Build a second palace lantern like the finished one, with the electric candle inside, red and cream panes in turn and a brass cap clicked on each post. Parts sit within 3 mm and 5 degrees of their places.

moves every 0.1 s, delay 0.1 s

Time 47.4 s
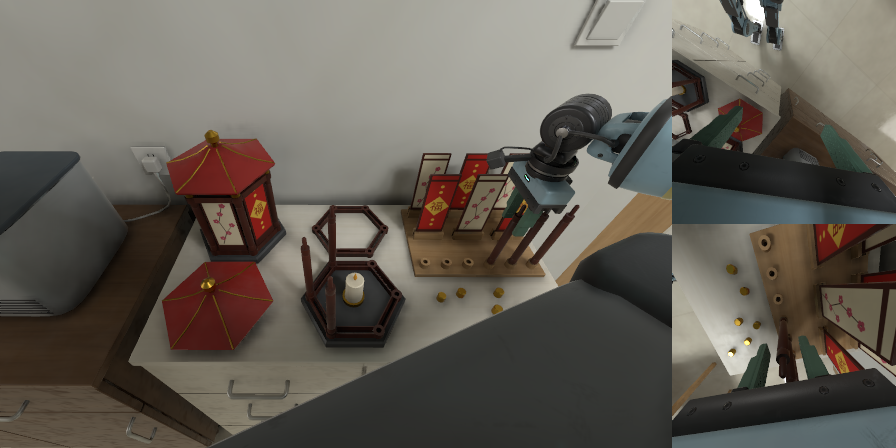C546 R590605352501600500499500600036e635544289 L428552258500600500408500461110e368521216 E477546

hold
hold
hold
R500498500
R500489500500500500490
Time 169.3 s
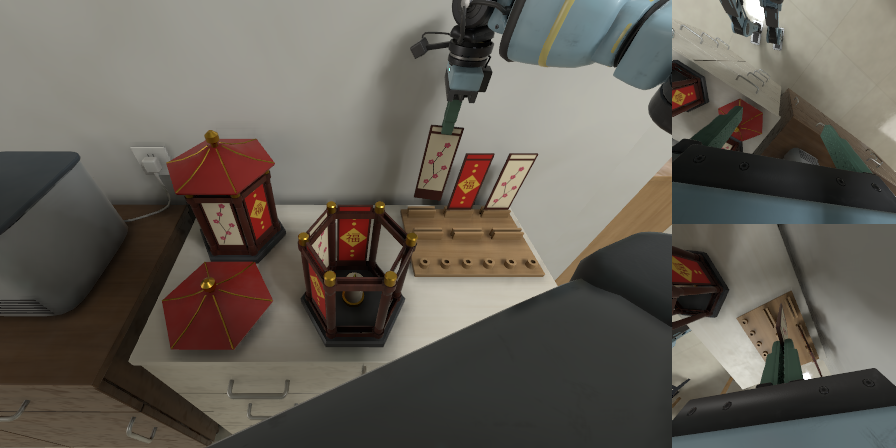C546 R557571385501600500523500597004e598522320 L428552258500600500408500461110e367521216 E477546

R488477456500518500500e520490484
R485478458499518501500e513488487
R481478461499517501500
R477478463499518500500
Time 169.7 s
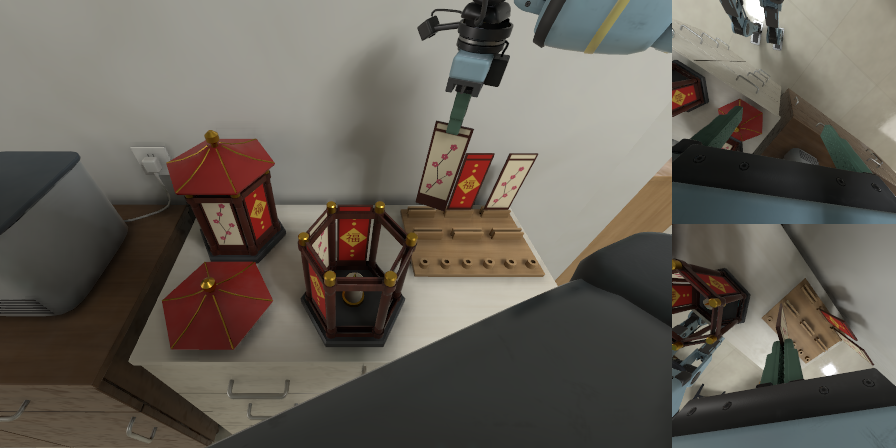C546 R552561366501600501549499587004e607518313 L428552258500600500408500461110e367521216 E477546

R473478465499518500500
R469477467499518500500
R467477468500518500500
R466478470500517500500e483478501
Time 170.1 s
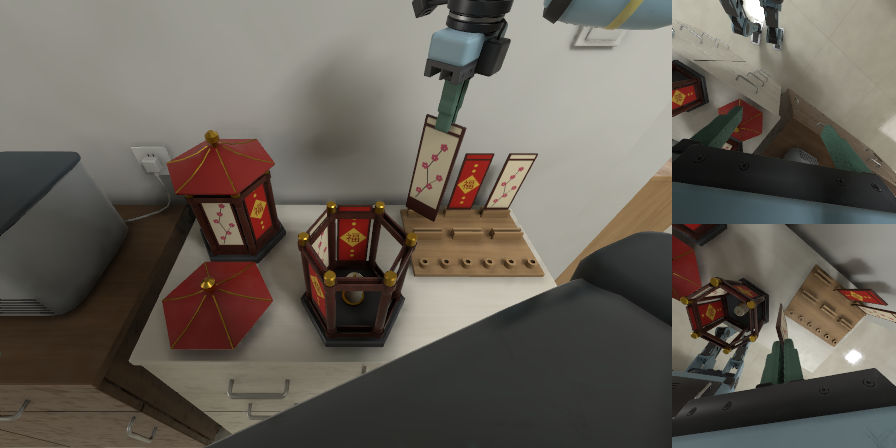C546 R541551351501600500570499571004e605512312 L428552258500600500408500461110e367521216 E477546

R468481472500516501500e482479500
R479492482499512501500e488487500
R491503492499507500500
R498506498499503500500
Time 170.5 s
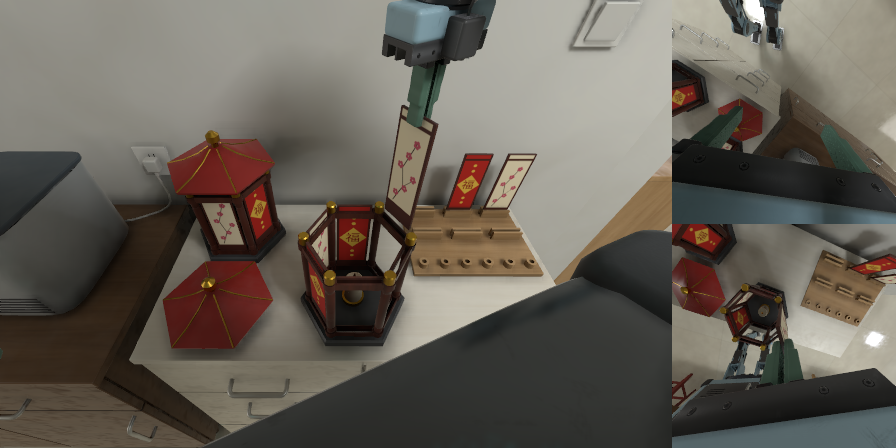C546 R528544340501600501585499553004e599505313 L427552259500600500408500461110e368521217 E477546

R499503500
hold
R500500500
hold
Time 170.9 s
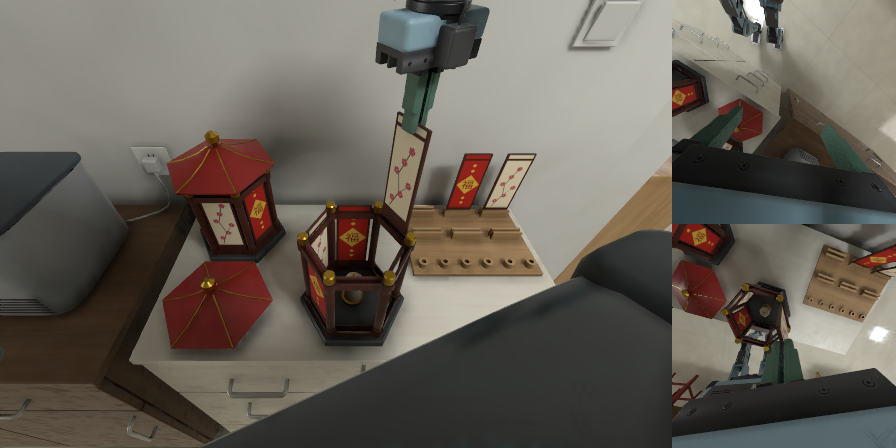C546 R527546339501600500586500551004e598505313 L427552259500600500408500461110e367521216 E477546

hold
hold
R500501500
R499503500501500500500
R499505500
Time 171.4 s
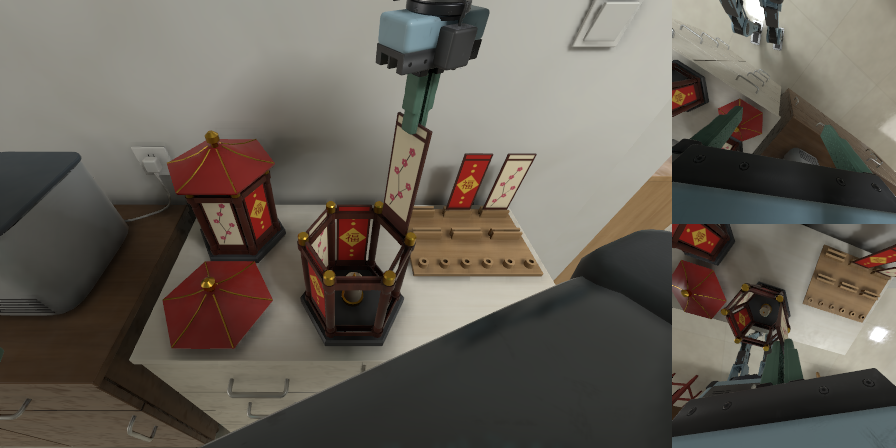C546 R527546339501600500586500551004e598505313 L427552259500600500408500461110e367521216 E477546

R500505500
R500505500
R500505500
R500504500
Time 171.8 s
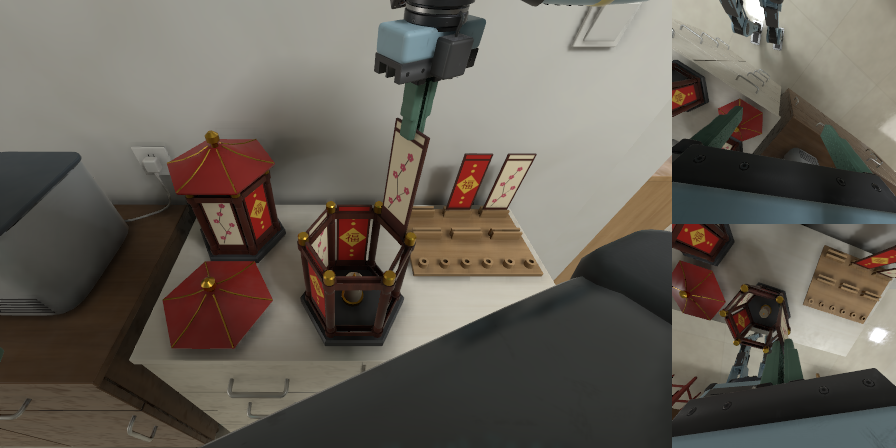C546 R527549339501600501586499551004e598506313 L427552259500600500408500461110e367521216 E477546

hold
hold
hold
R500513500
R500527500
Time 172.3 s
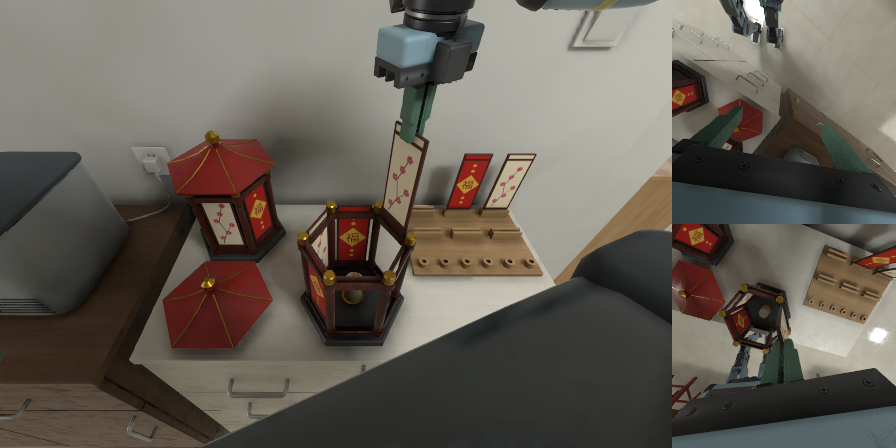C546 R527549339501600501586499551004e599506313 L427552259500600500408500461110e367521216 E477546

R500537500
R500541500
R500544500e502513505
R500544500
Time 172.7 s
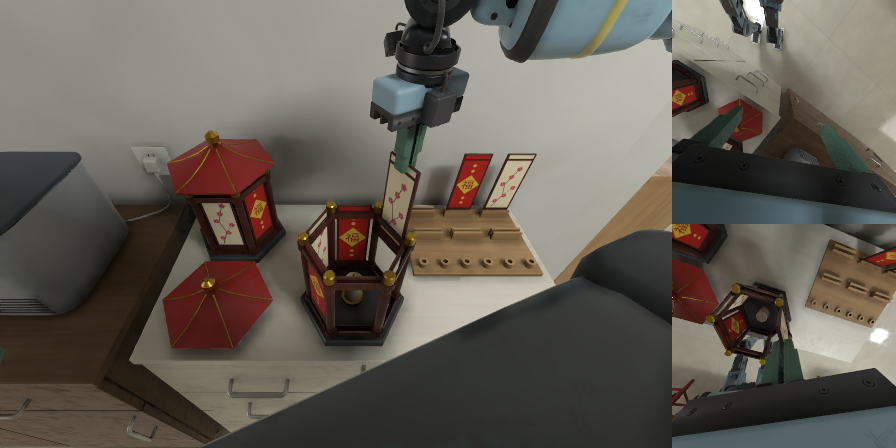C546 R527564339501600501586499551004e600512316 L427552259500600500408500461110e367521216 E477546

R500541499
R500536499500499500500
R500527500
R500517500
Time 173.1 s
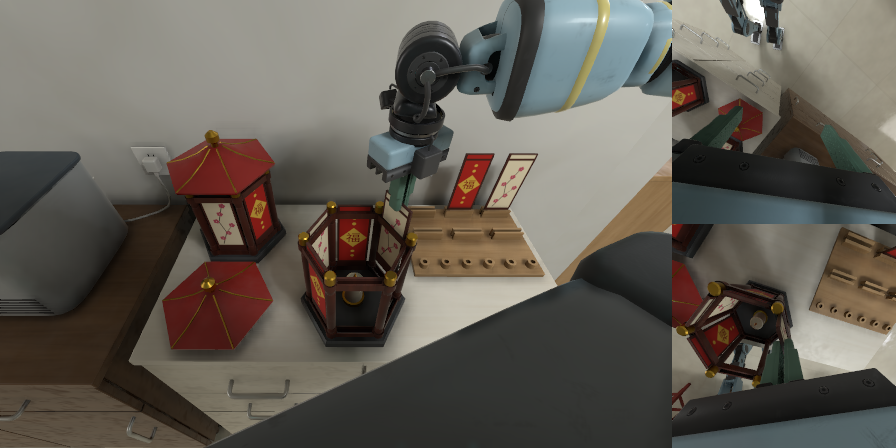C546 R527582338501600501586499552004e601518318 L428552258500600500408500461110e367521216 E477546

R500513500
R500512500
R500512500
R500511500
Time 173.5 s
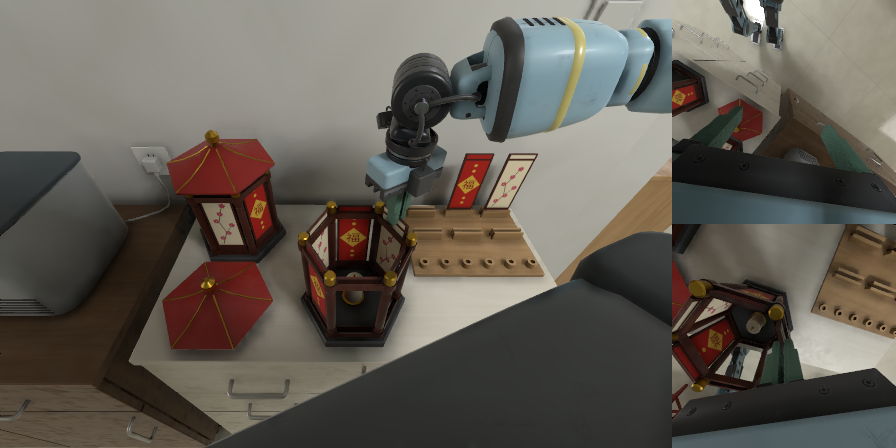C546 R527589339501600500585499552004e600521319 L428552258500600500408500461110e367521216 E477546

R500506500
hold
hold
R500501500500500500520
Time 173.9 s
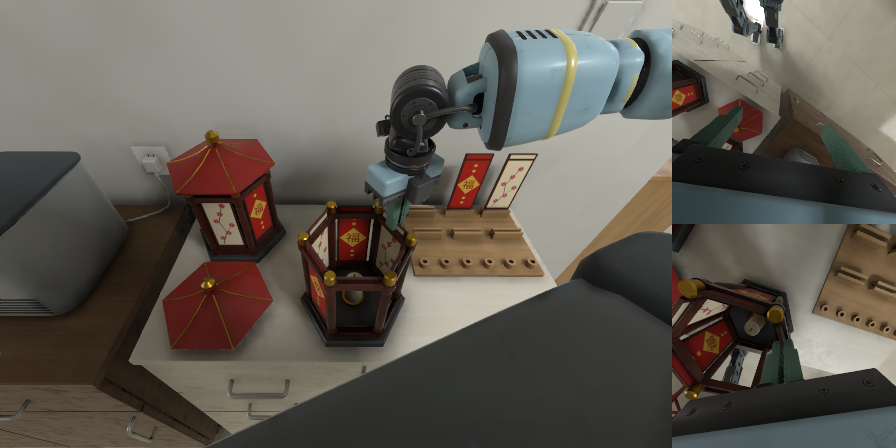C546 R527591339501600501585499552004e600522319 L428552258500600500408500461110e367521216 E477546

R500499500e500496499
R501489501500496500500
R504479505500491500500
R514481515500487500500
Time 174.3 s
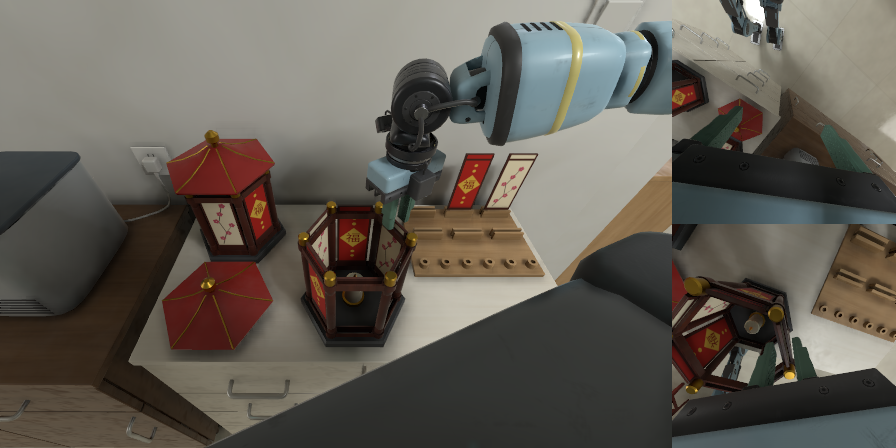C546 R527588339501600501583499556024e600520319 L428552258500600500408500461110e367521216 E477546

R526489525500484500500
R533496533500483500500
R536500535500483500500e515507492
R536501535500483500500
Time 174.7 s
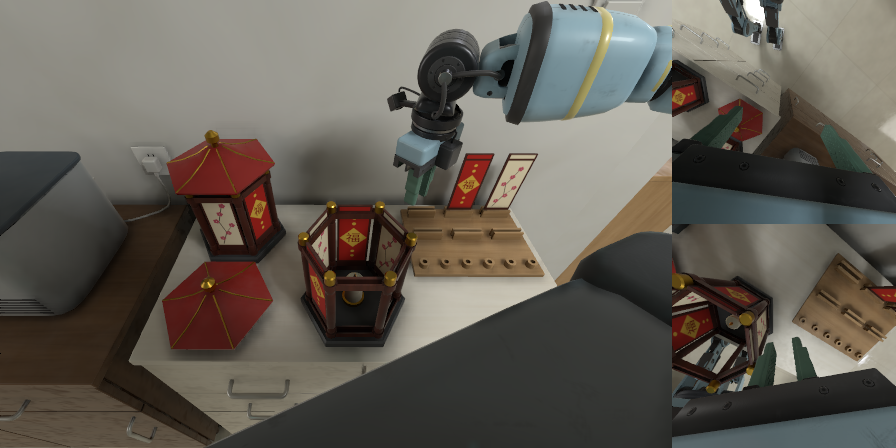C546 R539584350500600500568500574024e606522316 L428552258500600500408500461110e367521216 E477546

R536500535501483500500
R536501535500483499500
R536500536500483499500
R536500536501483500500
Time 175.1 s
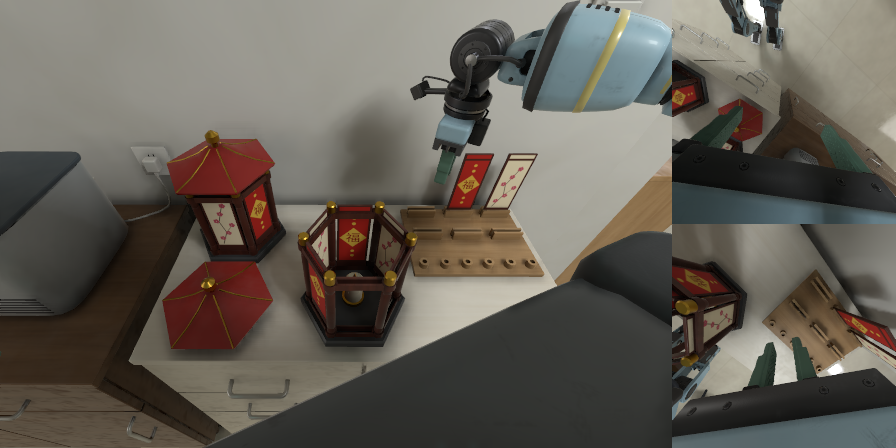C546 R555584366501600500547500588024e610525314 L428552258500600500408500461110e367521216 E477546

R536501535501483500503e498501502
R536500535500483500500
R535499536500482500500
R535501535500482500500
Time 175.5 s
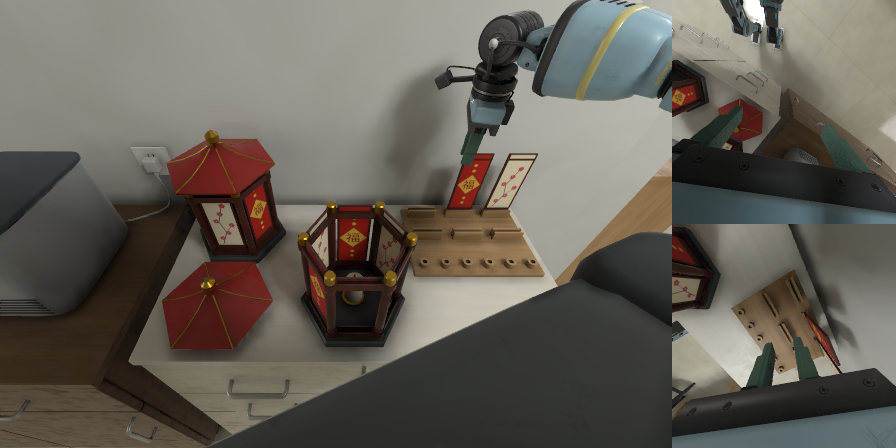C546 R570584382500600499523501597027e609527315 L428552258500600500408500461110e367521216 E477546

R534502534501483499500
R524507524501487499500
R512512513501491500500
R504510505
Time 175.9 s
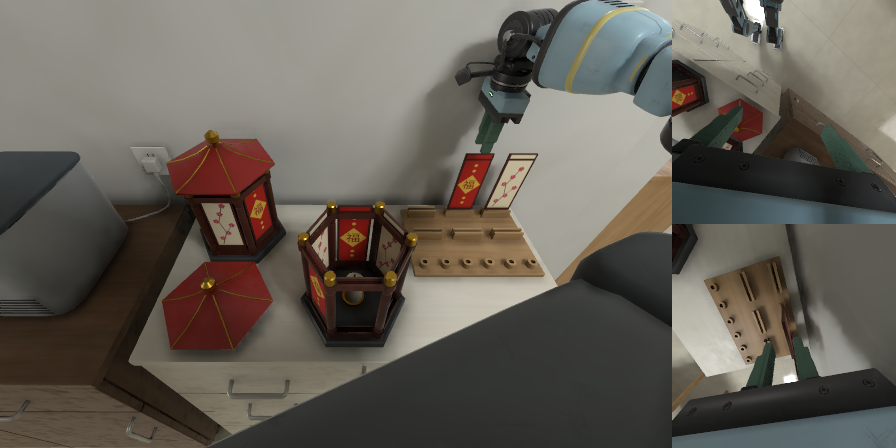C546 R583587394500600499501501600027e603529319 L428552258500600500408500461110e367521216 E477546

R501504502
hold
hold
hold
R500507500499500499500
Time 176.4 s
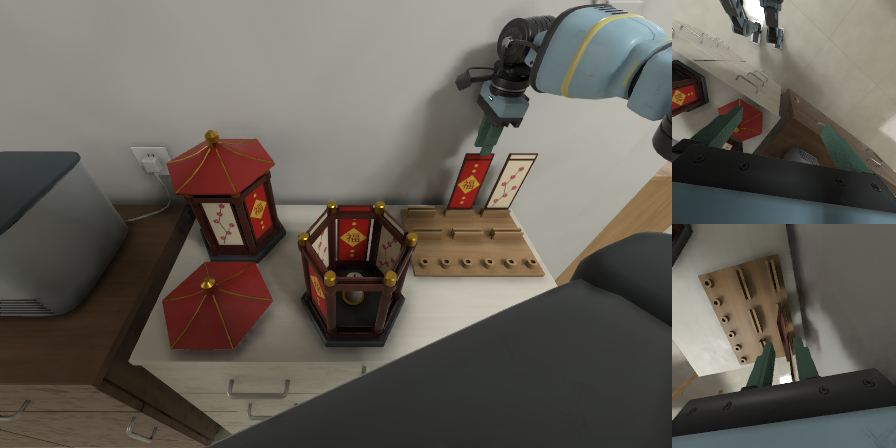C546 R583588395499600500499500600027e602530320 L428552258500600500408500461110e367521216 E477546

R501513501
R500513501
R500508500
hold
